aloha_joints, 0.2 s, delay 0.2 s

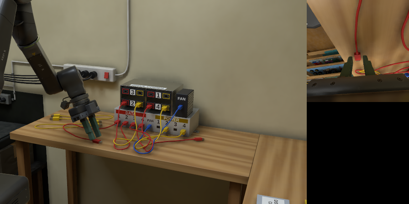R joints 14 37 110 -42 41 126, 422 -242 27, -11 -43 -90, 96 -26 0, 26. Torso joints 360. Camera -706 -683 494, 94 19 -27, 20 -98 2
[0.244, 0.649, 1.919, -0.735, 0.724, 2.192, 0.24, 0.360]

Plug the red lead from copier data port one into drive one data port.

[0.246, 0.671, 1.926, -0.753, 0.701, 2.211, 0.24, 0.360]
